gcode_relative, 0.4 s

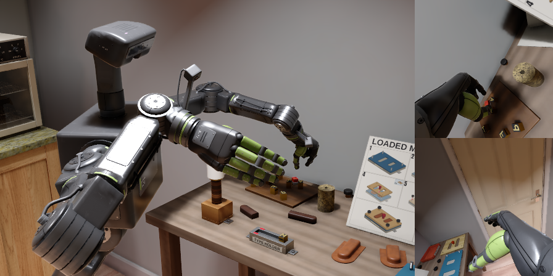R 417 -284 442, 77 35 -53, 49 -86 15, 96, tips 15 -12 123, 21 106 124, 4 106 125, -13 107 122, -28 104 102. L 478 477 123, -20 24 -95, -77 -64 0, 14, tips 15 -26 124, 15 -68 125, 6 -44 74, -10 -40 66, -22 -39 60. Base. Camera 493 -1221 810, -18 93 -33, 98 18 -4

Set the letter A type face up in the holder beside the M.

T2 G91 G1 X-0.3 Y12.1 Z-6.8 A-1.6 B-1.1 C16.4 S14.7
